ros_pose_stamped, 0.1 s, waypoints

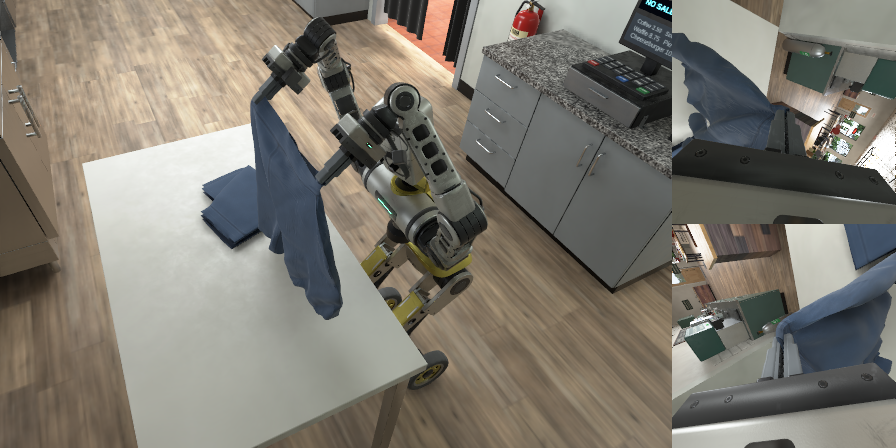R 418 -154 1328, 77 -1 -64, -64 2 -77, 3. L 410 183 1339, 77 -1 -64, 64 0 77, 2. Base. Camera 733 818 1937, -34 -61 -72, -89 46 3
right_pose: {position: {x: 0.4177, y: -0.1543, z: 1.3280}, orientation: {x: -0.633, y: 0.647, z: -0.302, w: 0.299}}
right_gripper: {position: 0.0030}
left_pose: {position: {x: 0.4100, y: 0.1833, z: 1.3393}, orientation: {x: 0.642, y: 0.639, z: 0.298, w: 0.301}}
left_gripper: {position: 0.0018}
base: {forward: 0.0000, left: 0.0000, turn_left: 0.000}

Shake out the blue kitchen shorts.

right_pose: {position: {x: 0.3986, y: -0.1558, z: 1.3059}, orientation: {x: -0.636, y: 0.646, z: -0.299, w: 0.299}}
right_gripper: {position: 0.0000}
left_pose: {position: {x: 0.3900, y: 0.1842, z: 1.3167}, orientation: {x: 0.646, y: 0.635, z: 0.297, w: 0.303}}
left_gripper: {position: 0.0000}
base: {forward: -0.0004, left: -0.0001, turn_left: 0.000}
